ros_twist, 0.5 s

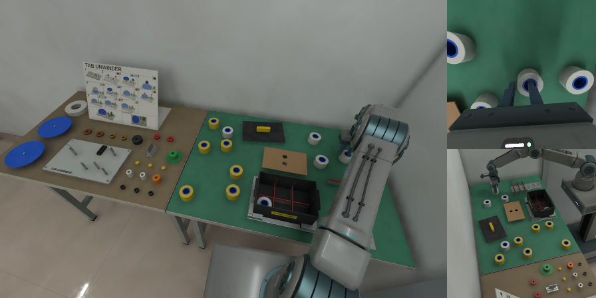R 682 -293 843, 1 0 -100, -6 -100 0, 27. Base. Camera 0 163 1571, 64 11 -76, 17 -99 0

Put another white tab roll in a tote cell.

twist: {linear: {x: 0.000, y: 0.000, z: -0.001}, angular: {x: 0.00, y: 0.00, z: 0.00}}
gripper: {position: 0.018}
cmd_vel: {linear: {x: 0.000, y: 0.000}, angular: {z: 0.000}}
